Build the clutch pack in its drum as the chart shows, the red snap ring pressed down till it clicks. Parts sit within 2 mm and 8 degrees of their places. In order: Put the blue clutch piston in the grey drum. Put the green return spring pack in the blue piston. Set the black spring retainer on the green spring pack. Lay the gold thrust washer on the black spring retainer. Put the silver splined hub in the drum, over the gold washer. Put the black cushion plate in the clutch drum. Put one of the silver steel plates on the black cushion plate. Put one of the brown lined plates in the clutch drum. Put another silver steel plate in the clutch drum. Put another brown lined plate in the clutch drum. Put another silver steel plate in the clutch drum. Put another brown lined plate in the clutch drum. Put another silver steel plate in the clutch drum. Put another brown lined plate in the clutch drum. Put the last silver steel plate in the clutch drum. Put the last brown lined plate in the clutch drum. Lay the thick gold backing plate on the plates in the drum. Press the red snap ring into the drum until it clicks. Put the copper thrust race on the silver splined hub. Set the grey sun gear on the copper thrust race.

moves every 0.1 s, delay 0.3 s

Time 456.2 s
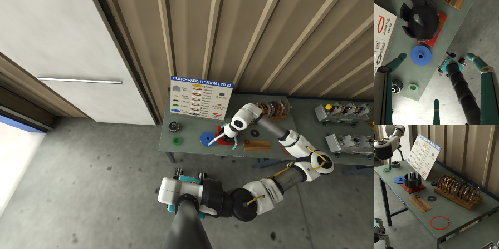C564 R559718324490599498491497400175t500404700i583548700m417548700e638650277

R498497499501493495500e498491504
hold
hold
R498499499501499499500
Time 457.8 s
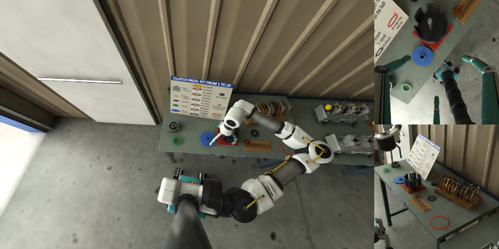C564 R556715329500600500505500400149t500419700i570541700m430541700e633644286

R480556533t500511500i491494500m509494500
R484561526t500511500i490495500m510495500
R487563519t500511500i490495500m510495500
R491566513t500511500i490495500m510495500
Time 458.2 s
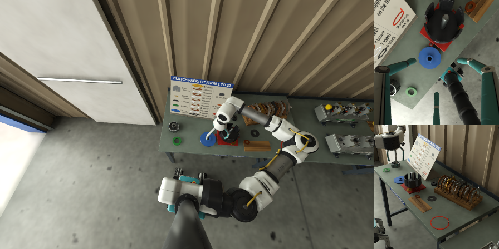C564 R550728340500600499505499400120t500434700i558533700m442533700e626648297

R494568507t500511500i490494500m510494500
R497566503t500512500i490494500m510494500
R499563500t500512500i490494500m510494500e494529502
R499552499t500503499i496498499m504498499
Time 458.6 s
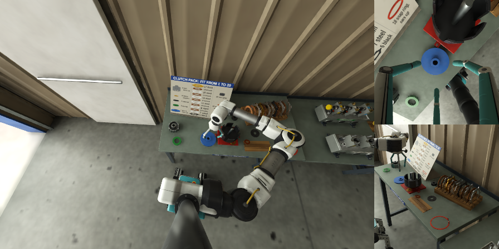C565 R547745346500600499505499400095t500447700i547527700m453527700e622655301

R499540499t500516497i480488496m520488496
R498525499t500502500i497498500m503498500
R499513499t500511499i487493498m513493498
Rt500494502i507504502m493504502
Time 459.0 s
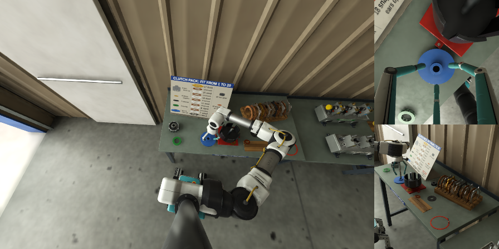C565 R547764346500600499505499400070t500459699i536521699m464521699e620665303

Rt500495501
hold
hold
hold
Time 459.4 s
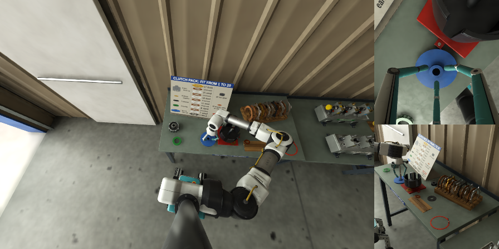C565 R547769346500600500505500400055t500465699i529517699m471517699e619668303

hold
R498499499
R497498499
hold
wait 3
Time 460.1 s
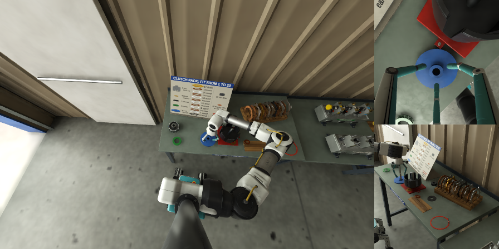C565 R547769346500600500505500400064t500461700i533519700m467519700e619668303

R498505499
R497511498t500503500i497498500m503498500
R497512498499499499500t500509500i492496500m508496500
Rt500512500i489494500m511494500
Rt500513500i489494500m511494500
R499500499500500500500t500513500i489493500m511493500
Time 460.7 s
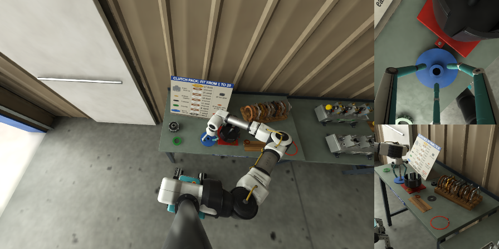C564 R546770346500600500505500400060t500463700i532518700m468518700e618669303

Rt500500499i500500499m511494500
Rt500507497i491494497m508495497
Rt500518494i477486491m521488491
Rt500524493i471484489m525485489
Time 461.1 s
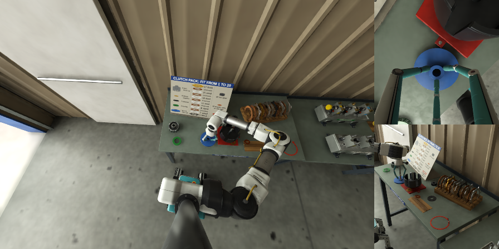C565 R546772346500600499506499400038t500475701i523514701m479513701e618669304

Rm525485489
R499497499m526484489
R499489499
R499477500t500521494
R499459500t500522493i471484489m528483488
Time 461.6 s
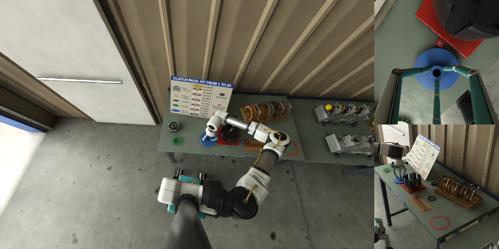C565 R546772346500600499506499400036t500476699i522513699m480512700e618670304

R500444500t500525492i467483487m531481486
R506432501500498500500t500528490i464481484m534479483
R513427502500496500500t500529489i462480483m536477482e515464488
R525428504500493500500t500529490e521464480
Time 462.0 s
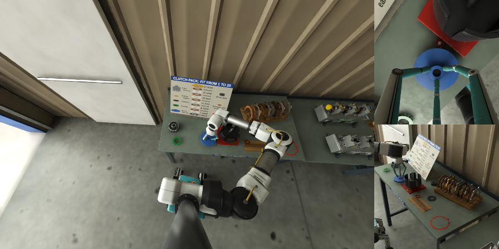C565 R546763346500600499506499400036t500476699i522513699m480512700e619666303

R535433505500490500500m536477482e523466475
R547442507500487500500
R556452509500485500500
R564461511500483500500
